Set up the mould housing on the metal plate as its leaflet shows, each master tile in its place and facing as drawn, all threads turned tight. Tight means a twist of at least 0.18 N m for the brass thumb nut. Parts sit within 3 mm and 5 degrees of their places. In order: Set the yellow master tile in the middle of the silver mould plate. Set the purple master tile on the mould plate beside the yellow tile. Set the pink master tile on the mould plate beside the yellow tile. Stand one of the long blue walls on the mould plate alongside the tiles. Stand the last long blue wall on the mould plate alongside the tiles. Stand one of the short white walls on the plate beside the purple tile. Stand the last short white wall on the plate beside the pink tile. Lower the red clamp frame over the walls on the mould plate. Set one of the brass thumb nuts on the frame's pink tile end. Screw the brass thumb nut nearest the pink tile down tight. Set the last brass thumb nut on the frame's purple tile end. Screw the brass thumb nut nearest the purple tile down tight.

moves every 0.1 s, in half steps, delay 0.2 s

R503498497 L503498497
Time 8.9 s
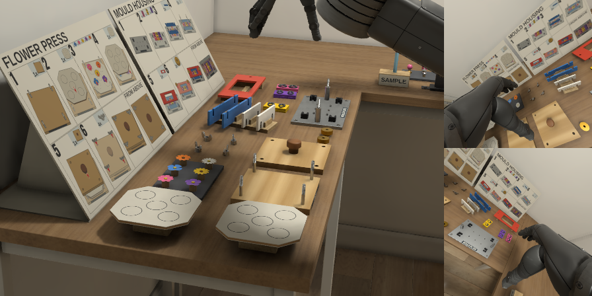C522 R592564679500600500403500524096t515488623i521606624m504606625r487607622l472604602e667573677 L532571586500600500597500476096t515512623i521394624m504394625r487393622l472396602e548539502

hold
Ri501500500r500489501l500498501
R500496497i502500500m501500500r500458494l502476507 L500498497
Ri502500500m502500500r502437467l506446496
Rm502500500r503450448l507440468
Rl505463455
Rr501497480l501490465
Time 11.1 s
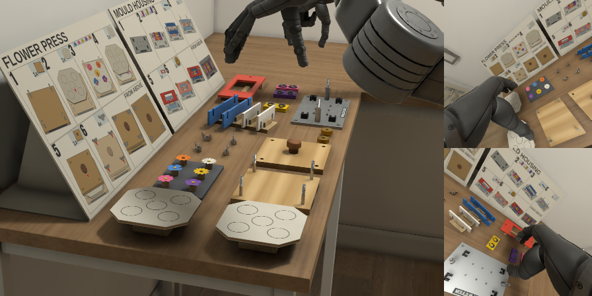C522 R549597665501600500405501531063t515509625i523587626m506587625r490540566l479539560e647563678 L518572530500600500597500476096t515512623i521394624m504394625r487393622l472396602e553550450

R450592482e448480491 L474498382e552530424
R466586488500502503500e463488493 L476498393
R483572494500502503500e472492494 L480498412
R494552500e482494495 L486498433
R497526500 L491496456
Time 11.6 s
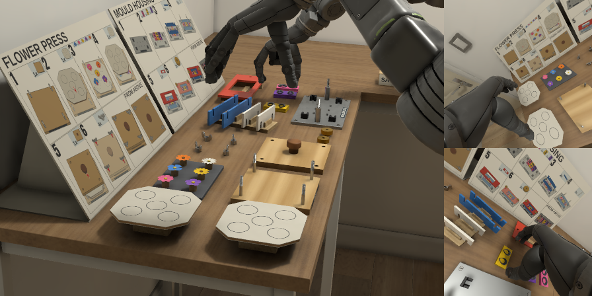C522 R536620661501600500406501533065t515507624i523588626m506587625r490540566l478539560e634558676 L511572501500600500597500476096t515512623i521394624m504394625r487393622l472396602e566558431

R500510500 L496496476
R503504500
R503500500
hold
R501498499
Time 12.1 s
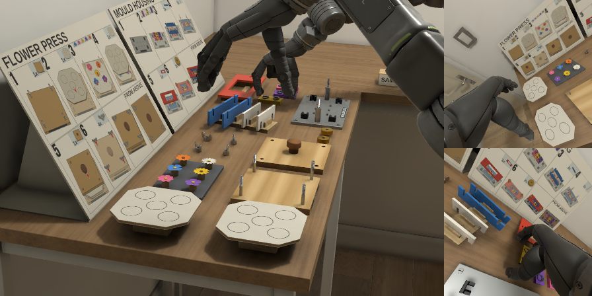C522 R536624661500600500406500533065t515507624i523588626m506587625r490540566l478539560e633558676 L509571495500600500597500476096t515512623i521394624m504394625r487393622l472396602e568559428

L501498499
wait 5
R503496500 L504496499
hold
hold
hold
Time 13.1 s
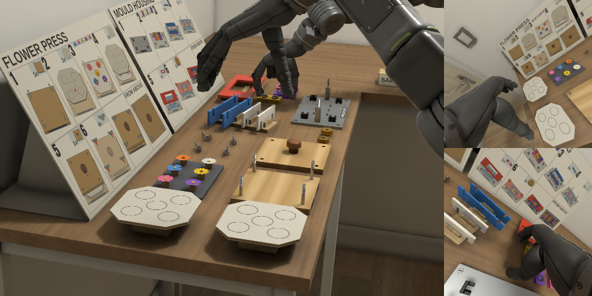C522 R536624661500600500406500533065t515507624i523588626m506587625r490540566l478539560e633558676 L510571495500600500597500476096t515512623i521394624m504394625r487393622l472396602e568559428

R500496503500510500500t500504500i500498500m500497500
R500494508500524500500t500509500i500493500m500491500
R497494514500538500500t500512500i500490500m500488500
R495494518500548500500t500504500i500490500m500495500
R492492521501554501500t500503500i500495500m500495500
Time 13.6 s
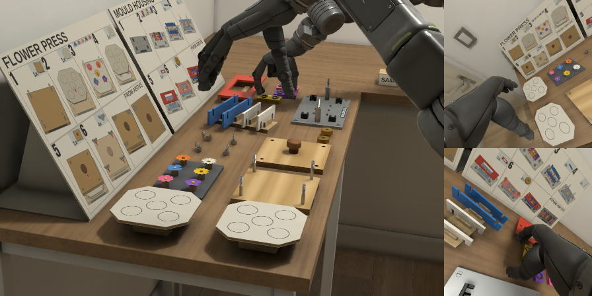C522 R536624662500600500410500544054t515513625i523583626m506581625r490540566l478539560e631557675 L510571495500600500597500476096t515512623i521394624m504394625r487393622l472396602e568559428

R494492522501558501500t500499500i500499500m500499500
R494492522500558500500t500512498i500495499m500493498r500500498l500500499
R494492522500558500500t500501500i500498500m500499500r499500500l501500500
R494494522501556499500t500507499i500495499m500496499r500500499e451496480
R494498522501556499500t500497501i500501500m500502501r500500501e450500479
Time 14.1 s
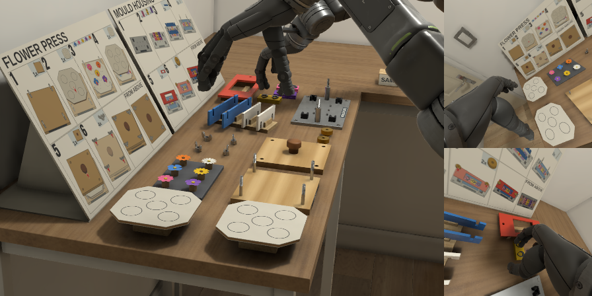C522 R534623668500600500442500582036t515522624i523574625m506573624r490540565l478539559e620552671 L510571495500600500597500476096t515512623i521394624m504394625r487393622l472396602e568559428

R494502522500558500500
R494502522500556500500
R495502521500556500500
R495502521500556500500
R495502521501552499500
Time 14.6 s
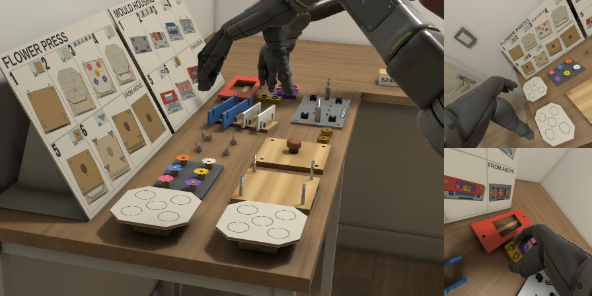C522 R532623674500600500491500600039t515520625i523574625m506574625r490540566l479539560e607552665 L510571495500600500597500476096t515512623i521394624m504394625r487393622l472396602e568559428

R495500518501544499500
R497500511500530500500
R500500508500520500500
R501498504500510500500
R501498501
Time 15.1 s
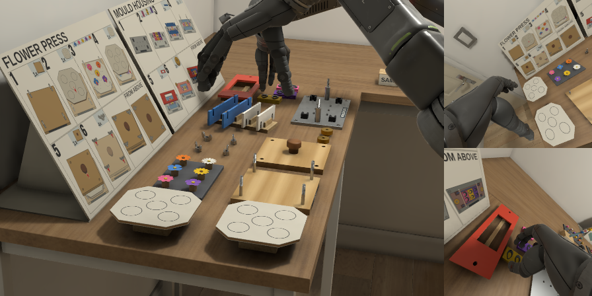C522 R530624679501600500530500595039t515520625i523574625m506574625r490540566l479539560e598554659 L509571495500600500597500476096t515512623i521394624m504394625r487393622l472396602e568559428

R501498501501502501500
hold
R501498499500500500500
R501498499
hold
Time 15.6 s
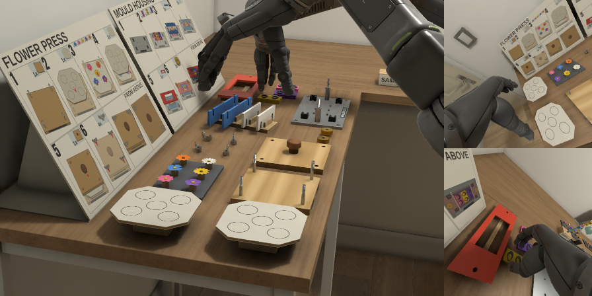C522 R530624679500600500533500594039t515520625i523574625m506574625r490540566l479539560e598555659 L510571495500600500597500476096t515512623i521394624m504394625r487393622l472396602e568559428

hold
R501506499500496500500
R500518497499494501500
R501526499
R503528500500498500500
R503522500
R501514499t500504500i500498500m500497500
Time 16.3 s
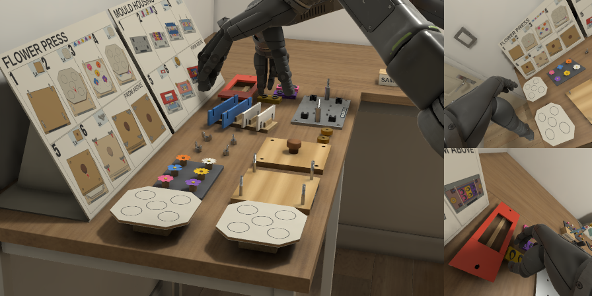C522 R530628679500600500531500595039t515520625i523574625m506574625r490540566l479539560e598557659 L510571495500600500597500476096t515512623i521394624m504394625r487393622l472396602e568559428

R501508499t500506500i500495500m500495500
R503504500t500506500m500495500
R503502500t500506500i500495500m500495500
Rt500504499i500499500m500499499
Rt500510497i500497499m500496498r500500498l500500498
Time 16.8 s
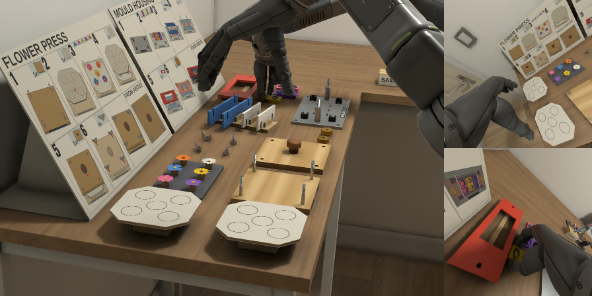C522 R530632679500600500530500595031t515524625i523570625m506570626r490540566l479539560e597558659 L510571495500600500597500476096t515512623i521394624m504394625r487393622l472396602e568559428

Rt501517495i499493498m500493497r500500497
Rt501518495i499492498m500492497r500500497l501500497
Rm500492498r500500497
Rr500500497l501500497
R501494501r500500497
R501488501r500500497l500500498
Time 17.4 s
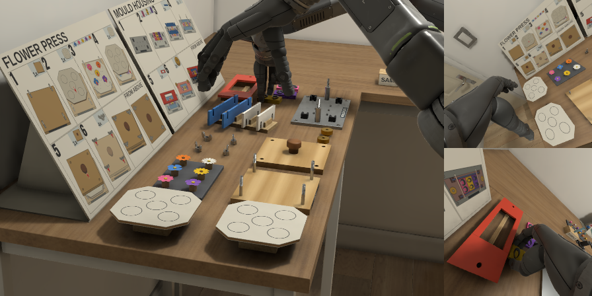C522 R530632679500600500530500595029t515526624i523570625m506570625r490540562l479539556e597558659 L510571495500600500597500476096t515512623i521394624m504394625r487393622l472396602e568559428

R501472499r500500497l500500498
R503456497
R513436493i499492498r500501498l500501498
R527426485e532468514
R550434469500498500500
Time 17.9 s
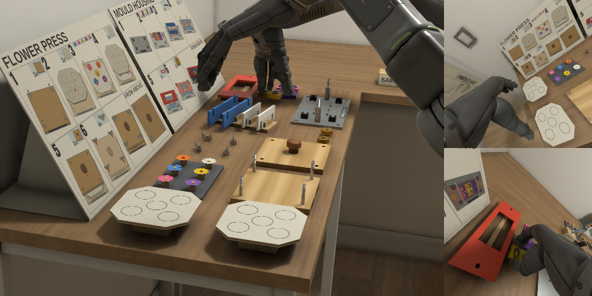C522 R530625678500600500530500595029t515526624i523570625m506570625r491540558l479539553e599554660 L510571495500600500597500476096t515512623i521394624m504394625r487393622l472396602e568559428

R569452454500496500500r499501499l500501499
R581476446e557464520
R588494442500498500500e553474518
R587516443t502516496m499491497r500502499l500501499e546492520
R579532450499498499500e535494514
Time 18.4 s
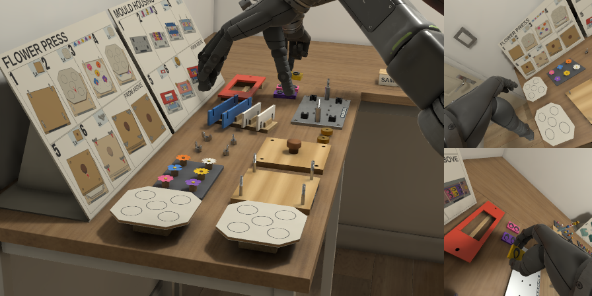C522 R545613668499600500528500596029t515526624i523570625m506570625r490541557l478541551e614545666 L510571495500600500597500476096t515512623i521394624m504394625r487393622l472396602e568559428

R559548463499498499500e514494503
R536552477499498499500
R516540488
R506524497
R503510500
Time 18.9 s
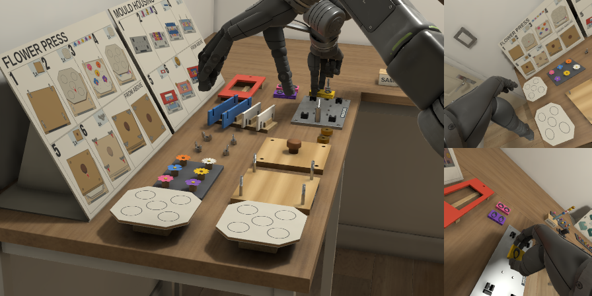C522 R560623658500600500526500597029t516526624i523570625m506569625r490543556l478542551e618545668 L510571495500600500597500476096t515512623i521394624m504394625r487393622l472396602e568559428

R503504500
hold
hold
hold
R500500500500496500500
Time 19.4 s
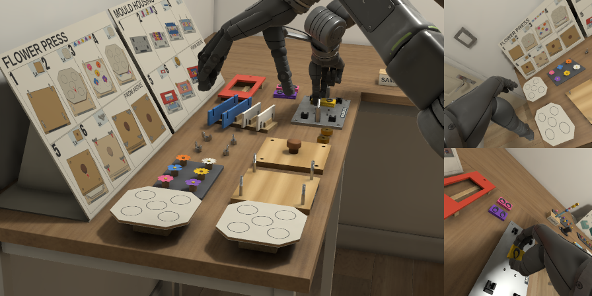C522 R561626658500600500526500596029t516526624i523570625m506569625r490543556l478542551e617546668 L510571495500600500597500476096t515512623i521394624m504394625r487393622l472396602e568559428

R500504497501494499500
R500508497
R501512499500498500500
R500512500
R501510501
R501506501t500517495
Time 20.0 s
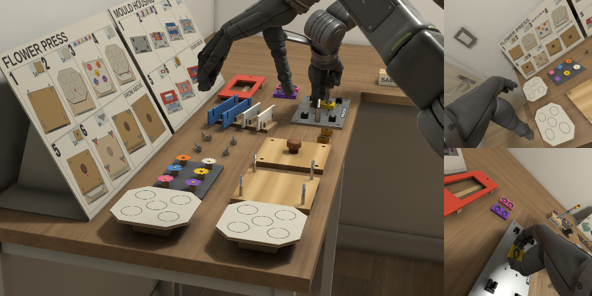C522 R561628658501600500523500597029t516526624i523570625m506569625r490543556l478542551e616547667 L510571495500600500597500476096t515512623i521394624m504394625r487393622l472396602e568559428

R503504500
R501504499
hold
hold
Rt500512497i500494499m500494498
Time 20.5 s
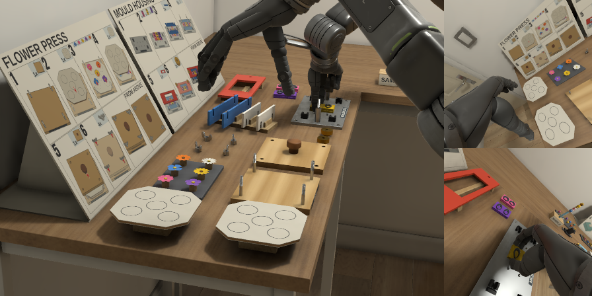C522 R560630658500600500523499597029t515526624i523570625m506569625r490543556l478542551e615547667 L510571495500600500597500476096t515512623i521394624m504394625r487393622l472396602e568559428

Rt500504499i500498499m500498499
R503500500t500499500i500501500m500501500
Rt500499500i500501500m500501500
Rt500499500i500502500m500502500
Rt500498500i500503500m500502500
Rt500497500i500503500m500503500
Rt500496500i500501500
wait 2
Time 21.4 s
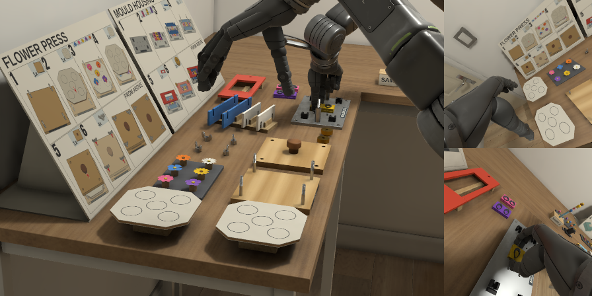C522 R560630658501600500523500597037t515522624i523574625m506573625r490543556l478542551e615547667 L510571495500600500597500476096t515512623i521394624m504394625r487393622l472396602e568559428

R501494499
R501478499
R501460501t500499500r500499502l500499501
R500438506500492500500r500498506l501498505
R497426511500482500500t500497500i500503500m501503500r500499505l500498504
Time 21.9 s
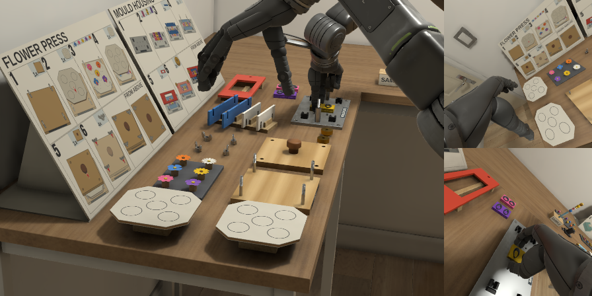C522 R560628658501600500523500597039t515520624i523574625m506574625r490543556l478542551e617546667 L510571495500600500597500476096t515512623i521394624m504394625r487393622l472396602e568559428

R491436520500468500500t500492500i500509500m501509500r500499503l501499506
R486458529500456500500t500488500i500513500m500513500r500500502
R483480535500448500500r500500502l501499504
R482490539501444501500m500505500r500500502l500500502e554528526
R482496539501442501500r500500502l500500501e556538527
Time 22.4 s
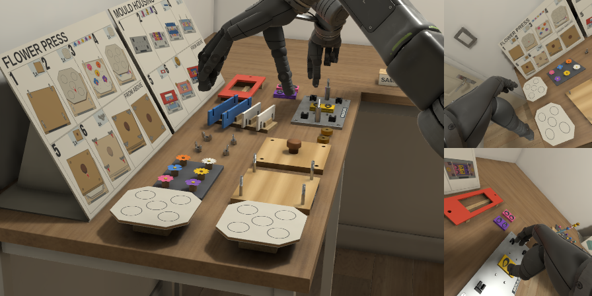C522 R558614663501600500497500600060t515510624i523584625m506585625r490541562l479540558e628543670 L510571494500600500597500476096t515512623i521394624m504394625r487393622l472396602e568559428

R482498539500442500500r500500502
R482498539500442500500r500500502
R482498539501442501500
R481496538501440501500r500499501
R482498536500440500500
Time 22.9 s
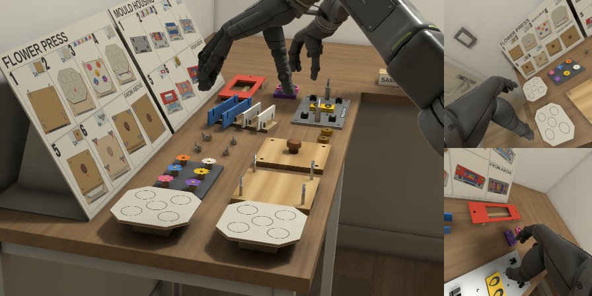C522 R552613673501600500447500585066t515506624i523587625m506587625r490541565l479539559e642552676 L510571495500600500597500476096t515512623i521394624m504394625r487393622l472396602e568559428

R482498539500440500500
R483500538500442500500
R482508536499444501500
R484520532500448503500
R488534528501458501500
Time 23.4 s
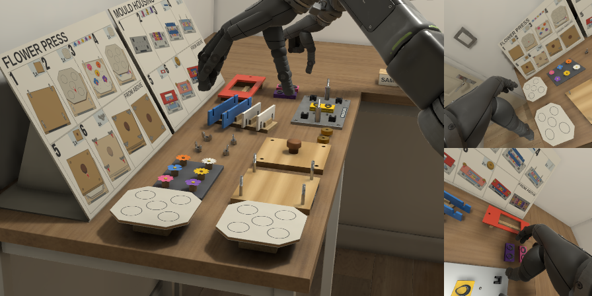C522 R547614683501600500411501546066t515506624i523587625m506587625r490540566l479539559e647558677 L510571495500600500597500476096t515512623i521394624m504394625r487393622l472396602e568559428

R492544518501470501500
R497538508501484501500
R501522501
R501510499
hold
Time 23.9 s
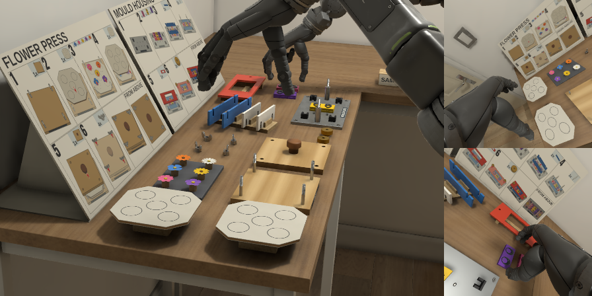C522 R544623689500600500402500519066t515506624i523587625m506587625r490540566l479539559e645560678 L510571495500600500597500476096t515512623i521394624m504394625r487393622l472396602e568559428

R501500499
hold
hold
R500508497500498500500
R497520497
R497528497
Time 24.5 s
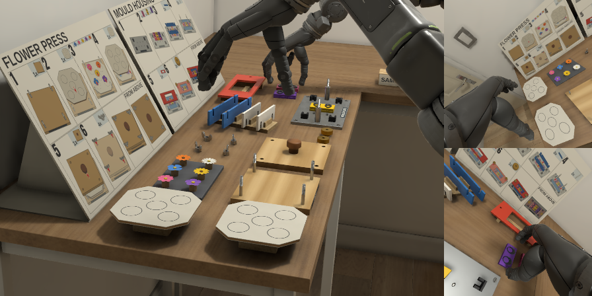C522 R544624689500600500402500519066t515506624i523587625m506587625r490540566l479539559e645561678 L510571495500600500597500476096t515512623i521394624m504394625r487393622l472396602e568559428

R499528499
R501524499
R501516499t500504500i500496500m500497500
R501508499t500506500i500494500m500495500
R501502499t500506500i500494500m500495500
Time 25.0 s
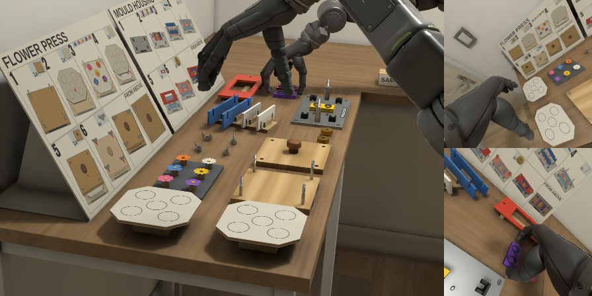C522 R544632688500600500402500518066t515506624i523587625m506587625r490540566l479539559e642561678 L510571495500600500597500476096t515512623i521394624m504394625r487393622l472396602e568559428

Rt500505500i500494500m500495500
Rt500505500i500499500m500495500
Rt500500501i500501500m500495500
Rt500503500i500499500m500499500
Rt501510499i500495500m500497499r500501498l500500499
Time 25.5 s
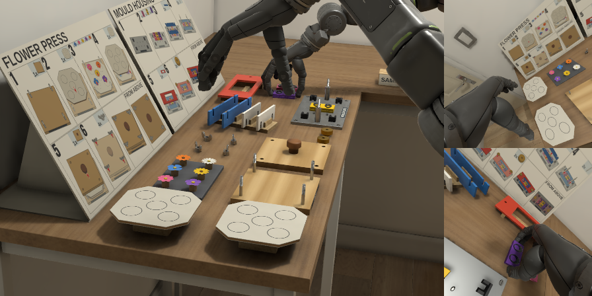C522 R544632688500600500402500518056t515510624i523581625m506581625r490540566l479539559e642561678 L510571495500600500597500476096t515512623i521394624m504394625r487393622l472396602e568559428

R503502500t501517498i500491500m500494499r500500497l501500497
R503500500t501519498m500492499r500500497
R503496500t501519498i499490499m500491499r500500497l501501497
R503492500r500500497
R501476499r500500497l500500498
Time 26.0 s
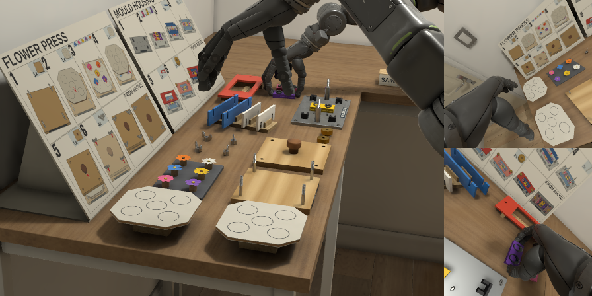C522 R544632688500600500402500518053t515512624i524580625m507581625r490540562l479540556e642561678 L510571495500600500597500476096t515512623i521394624m504394625r487393622l472396602e568559428

R503456497r500500497l500500498
R507434490e520498501
R518424481501502499500r500501497l500501498e528500501
R534430466
R550446450500504500500
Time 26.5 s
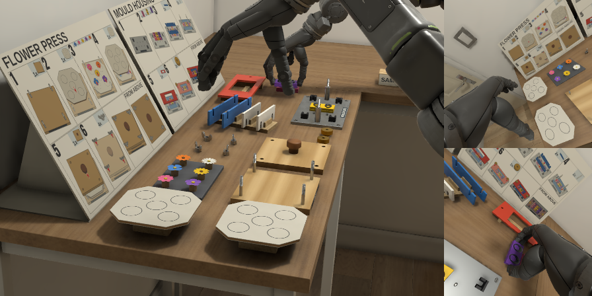C522 R545621687500600500402500519053t515512624i524580625m507580625r490540558l479540553e647561678 L510571495500600500597500476096t515512623i521394624m504394625r487393622l472396602e568559428

R564472437500506500500r499501499l500501499
R570492428500508500500
R566516433499506499500
R557536441499506499500r500502499l500500499
R539550460
